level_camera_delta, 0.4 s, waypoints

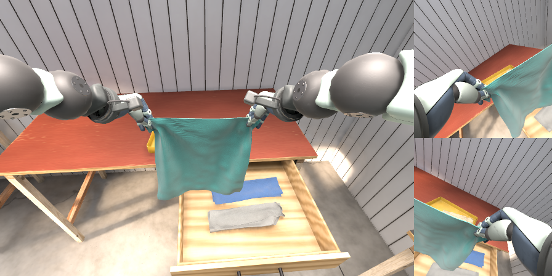R 106 296 385, -36 92 16, 16 -11 98, 0, tips 14 38 105, 19 44 106, 4 34 103, -10 39 102. L -135 296 372, 36 92 12, 4 11 -99, 0, tips 12 -40 104, 19 -42 106, 3 -40 106, -11 -38 102. Base. Head -3 42. Camera 1541, 0 67 74, 100 0 0

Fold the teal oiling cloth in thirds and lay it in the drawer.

R500500500500500500501t505541472i495472484m502491494r500501500 L500500500500500500500t507463474i496525486m501514492r500500500 B460394500 E500500
